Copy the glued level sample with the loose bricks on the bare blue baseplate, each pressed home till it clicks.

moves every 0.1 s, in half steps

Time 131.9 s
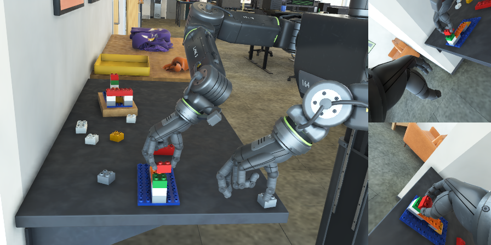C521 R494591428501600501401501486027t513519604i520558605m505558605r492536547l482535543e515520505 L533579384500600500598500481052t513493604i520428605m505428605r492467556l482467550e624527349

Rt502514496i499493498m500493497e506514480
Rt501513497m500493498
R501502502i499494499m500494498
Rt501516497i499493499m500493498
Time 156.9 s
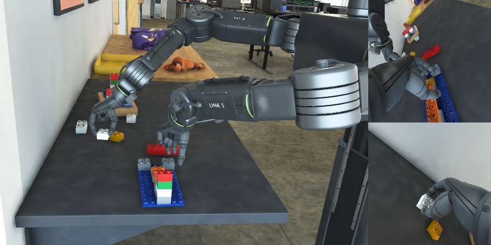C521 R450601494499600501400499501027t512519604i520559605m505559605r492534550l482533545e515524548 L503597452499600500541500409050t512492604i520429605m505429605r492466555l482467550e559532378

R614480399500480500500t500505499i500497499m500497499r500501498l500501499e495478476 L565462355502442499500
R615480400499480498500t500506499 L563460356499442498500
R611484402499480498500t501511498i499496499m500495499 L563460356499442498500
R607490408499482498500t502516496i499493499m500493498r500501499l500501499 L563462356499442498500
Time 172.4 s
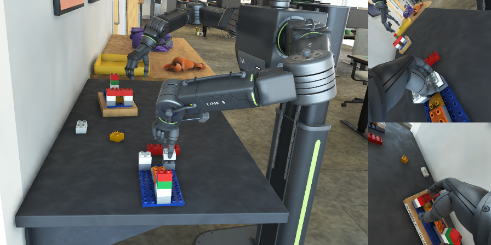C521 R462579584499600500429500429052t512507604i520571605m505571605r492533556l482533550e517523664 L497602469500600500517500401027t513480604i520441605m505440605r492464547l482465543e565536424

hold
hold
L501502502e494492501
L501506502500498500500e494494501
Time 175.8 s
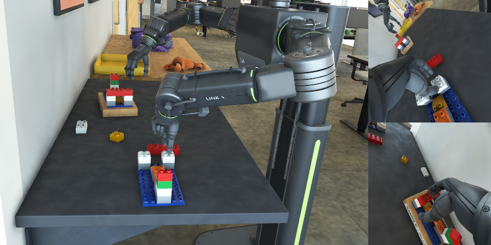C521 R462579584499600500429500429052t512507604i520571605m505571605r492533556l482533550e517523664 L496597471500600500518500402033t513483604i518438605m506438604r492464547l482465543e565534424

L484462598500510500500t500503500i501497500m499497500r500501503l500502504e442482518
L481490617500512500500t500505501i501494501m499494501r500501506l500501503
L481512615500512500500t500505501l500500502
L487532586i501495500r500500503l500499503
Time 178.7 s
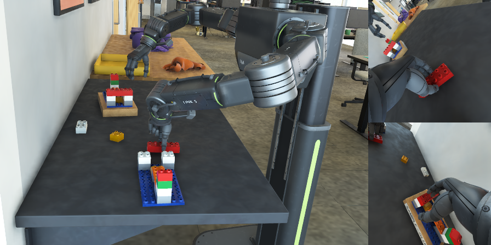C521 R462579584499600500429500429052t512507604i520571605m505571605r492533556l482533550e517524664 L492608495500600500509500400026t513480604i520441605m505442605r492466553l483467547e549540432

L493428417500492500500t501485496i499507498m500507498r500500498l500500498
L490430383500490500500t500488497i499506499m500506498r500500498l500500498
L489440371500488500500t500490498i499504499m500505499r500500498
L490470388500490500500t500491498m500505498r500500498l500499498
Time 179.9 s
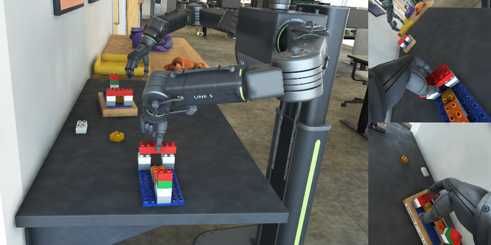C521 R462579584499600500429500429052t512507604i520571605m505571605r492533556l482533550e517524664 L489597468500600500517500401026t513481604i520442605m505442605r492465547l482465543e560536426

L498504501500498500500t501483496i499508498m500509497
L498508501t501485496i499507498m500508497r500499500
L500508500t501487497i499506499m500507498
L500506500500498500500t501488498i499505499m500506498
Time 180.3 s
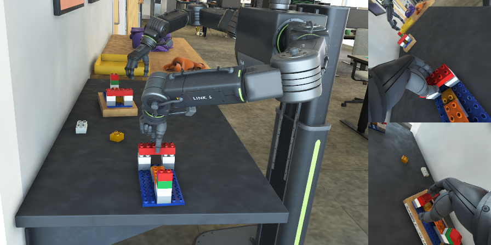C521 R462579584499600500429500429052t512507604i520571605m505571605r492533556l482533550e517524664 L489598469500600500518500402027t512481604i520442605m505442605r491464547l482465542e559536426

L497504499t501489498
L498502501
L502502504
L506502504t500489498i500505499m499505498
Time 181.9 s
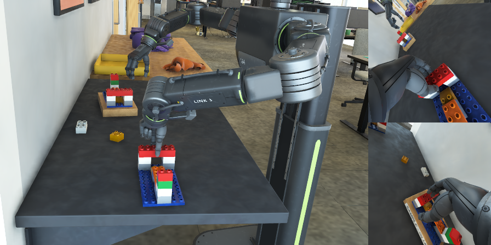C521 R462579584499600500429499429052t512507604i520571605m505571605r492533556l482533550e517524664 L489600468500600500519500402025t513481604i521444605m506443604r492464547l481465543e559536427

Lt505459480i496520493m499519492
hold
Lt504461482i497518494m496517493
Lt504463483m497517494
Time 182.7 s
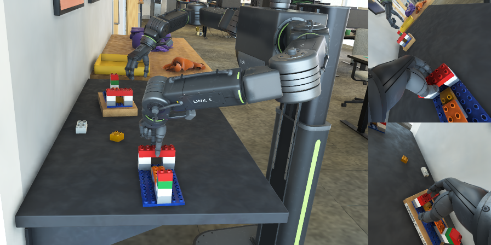C521 R462579584499600500429500429052t512507604i520571605m505571605r492533556l482533550e517524664 L489600469500600500519500402026t513482604i520443605m506443604r492464547l481465542e559536427

L503486501t500501500i500499500m500499500
L503472501t500501500i500498500m500499500
L504458500t500501500i500498500m500498500
L502454499t499498500i500501501m500499501r500502509l501503508
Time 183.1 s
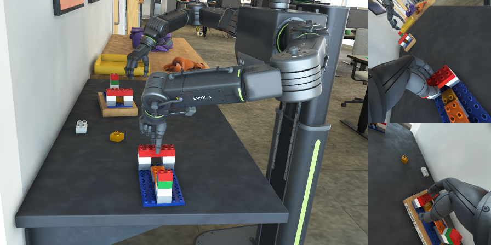C521 R462579584499600500429500429052t512507604i520571605m505571605r492533556l482533550e517524664 L488597469500600500519500402030t513484605i520441605m506441604r492464547l481465542e559535426

L494466492t500486497i499505499m499504499r500502508l501502507
L481482482t502473492i498512497m499511496r500501504l501501504
L473494475t500499500i500501500m499500500r500500502l500500502
L469500472t501494499i500504500m500503500r500501500l501500500
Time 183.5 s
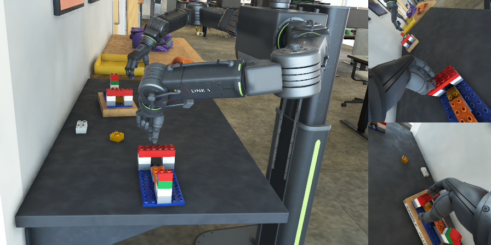C521 R462579584499600500429500429052t512507604i520571605m505571605r492533556l482533550e517524664 L486593466500600500519500402005t514466600i519449604m505448602r492466554l482467548e558534427

L476506476t499513504i501494502m500495503r500500502l500500501
L481512482r500500501l500500501e480502509
L490516487
L495516494
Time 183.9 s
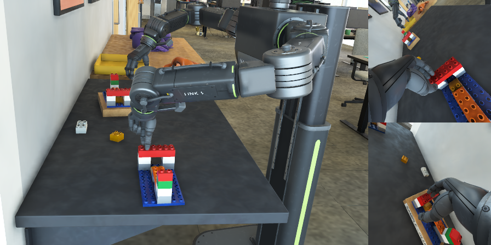C521 R462579584499600500429500429052t512507604i520571605m505571605r492533556l482533550e517524664 L482594463500600501519501402022t513478604i520443605m505443605r492466555l482467550e555535428

L499518498
L503520501
L503520501
L503522501
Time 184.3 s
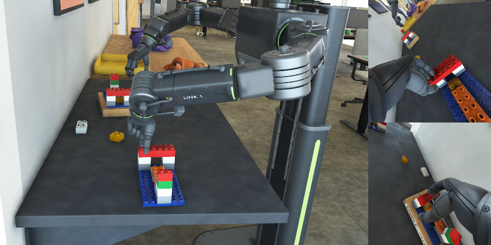C521 R462579584499600500429500429052t512507604i520571605m505571605r492533556l482533550e517524664 L482597463500600501519501402022t513479604i520445605m505444604r492466555l482467550e554536428

L502522499i500497500m501497501
Lm501496502
L503504497i501494501m501495503
L505486497m501494504
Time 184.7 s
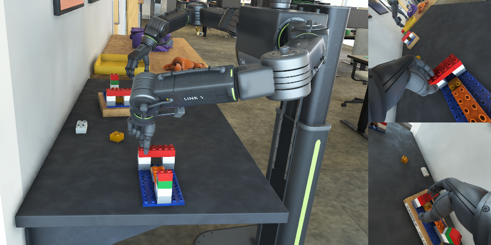C521 R462579585499600500429500429052t512507604i520571605m505571605r492533556l482533550e517524664 L482597463499600501519502402021t513479604i520446604m505445603r492466555l482467550e554536429

L515474500i501493502m501494504
L531468505m501495503
L559474512i499500500m500499500
L582488515i499503500m499502499e562484476
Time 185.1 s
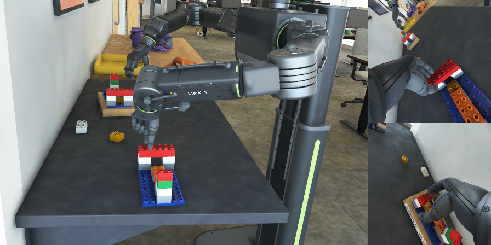C521 R462579584499600500429500429052t512507604i520571605m505571605r492533556l482533550e517524664 L486593463500600500519500402027t513479604i520439606m506440607r492466555l482467550e559534426

L582504515m499503498
L565514512i500502500
L538518506
L517520503
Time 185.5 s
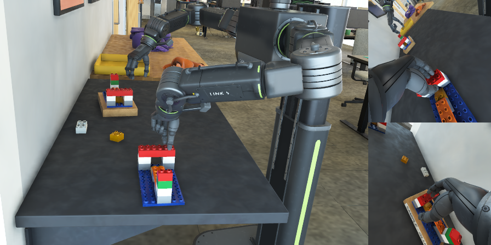C521 R462579584499600500429500429052t512507604i520571605m505571605r492533556l482533550e517524664 L497594465500600500519500402024t513479604i520442606m505442605r492466555l482467550e568533423

L507518501
L503518501
L503520501
L503522501
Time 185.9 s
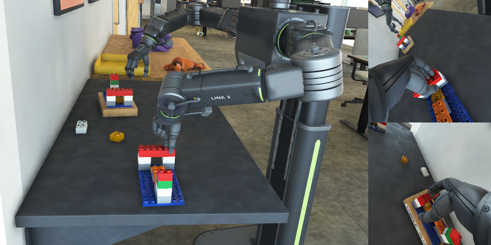C521 R462579584499600500429500429052t512507604i520571605m505571605r492533556l482533550e517524664 L497597466500600501519501402022t513479604i520444605m505444604r492466555l482467550e568534423

L502522499
L503522497i501496500m501497502
Li501495501m501496503
Li501494501m501495504
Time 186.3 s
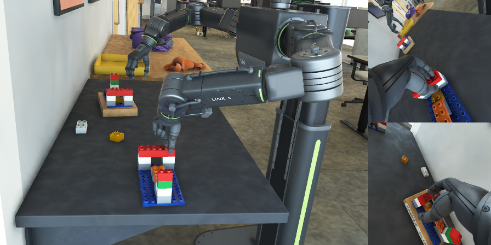C521 R462579585499600500429499429052t512507604i520571605m505571605r492533556l482533550e517524664 L497597466499600502519502402021t513479604i520446604m505446603r492466555l482467550e568535423

Li501493502
Lm501494505
Li501492502m501493505
hold
L504510498i501491502m501492505
L504490498m500491505
L503466497497496497500i501491502m500491505
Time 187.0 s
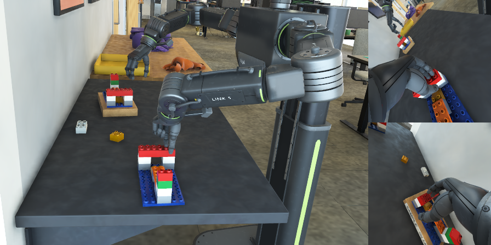C521 R462579584499600500429500429052t512507604i520571605m505571605r492533556l482533550e517524664 L497597465499600501519501402023t513479604i520443605m505444605r492466555l482467550e568534423

L505438496497486499500i501492501
L506410493497468499500i499500500m500498501
L510392489498446501500i499505499m500504498
Re497498497 L511386482500428500500t500505500i499501499m500501497e568460490
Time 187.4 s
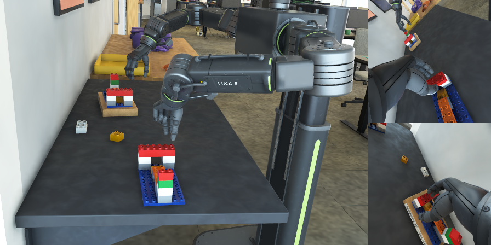C521 R462579584499600500429500429052t512507604i520571605m505571605r492533556l482533550e517524664 L498584464500600500534500406029t513479604i520438606m505437608r492466555l482467550e574530422

L510384478500418500500t500510500i500494499m500494497
L508396479502422499500t500513500i500489500m500489499
L508416483502434499500i500491500
L506442489503454501500m500495500
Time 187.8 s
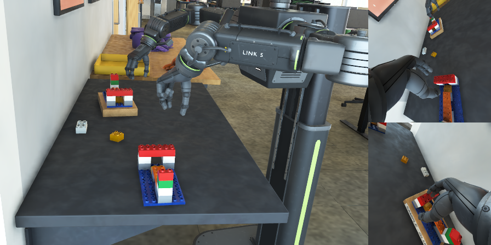C521 R462579584499600500429500429052t512507604i520571605m505571605r492533556l482533550e517524664 L499567461500600500571500429048t513491605i520430606m505430606r492466555l482467550e585525421

L504468494501474502500
hold
hold
hold
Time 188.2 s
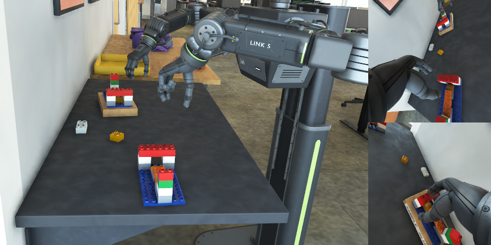C521 R462579584499600500429500429052t512507604i520571605m505571605r492533556l482533550e517524664 L499563460499600500578501438051t513493604i520429605m505428606r492466555l482467550e587525421

L503500501
hold
hold
hold
L504500500
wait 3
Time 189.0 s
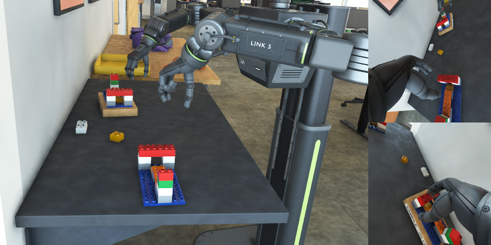C521 R462579584499600500429500429052t512507604i520571605m505571605r492533556l482533550e517524664 L500563460499600500578501438051t513493604i520429605m505428606r492466555l482467550e587525421

hold
hold
hold
hold
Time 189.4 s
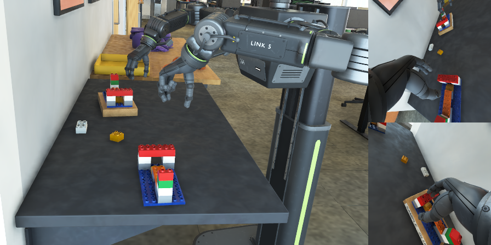C521 R462579584499600500429500429052t512507604i520571605m505571605r492533556l482533550e517524664 L500563460499600500578501438051t513493604i520429605m505428606r492466555l482467550e587525421

hold
hold
hold
hold
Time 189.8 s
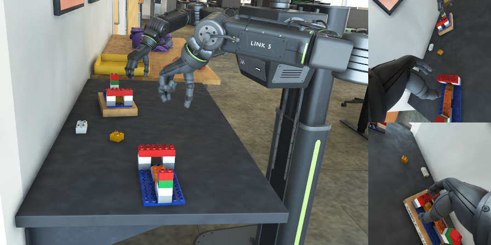C521 R462579584499600500429500429052t512507604i520571605m505571605r492533556l482533550e517524664 L500563460499600500578501438051t513493604i520429605m505428606r492466555l482467550e587525421

done
